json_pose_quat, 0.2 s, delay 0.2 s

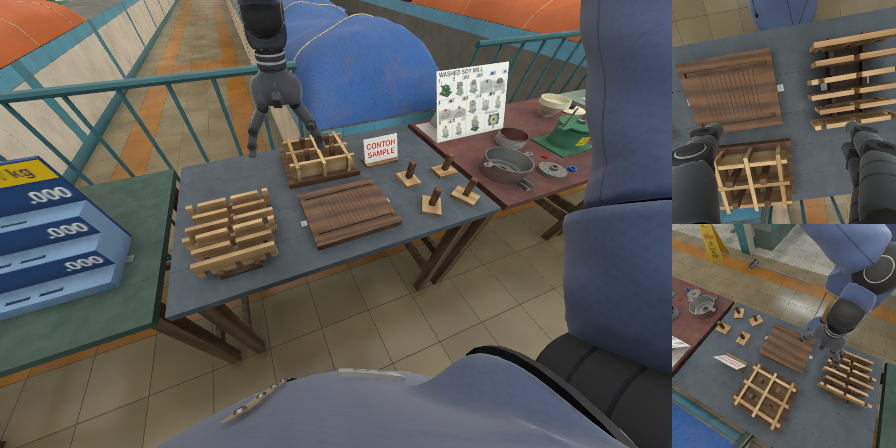R 693 45 269, 0 0 -100, 0 100 0, 152, tips 0 -92 177, 15 90 178, -15 90 178. Base. Camera 131 -11 597, 63 -9 -77, -14 -99 0
{"arm": {"position": [0.693, 0.045, 0.269], "rotation": [0.001, 0.000, -1.000, -0.001], "gripper": 0.152, "thumb": [0.000, -0.092, 0.177], "index": [0.015, 0.090, 0.178], "middle": [-0.015, 0.090, 0.178]}, "base": [0.000, 0.000, 0.000]}

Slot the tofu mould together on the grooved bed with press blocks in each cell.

{"base": [-0.008, 0.066, -0.079]}
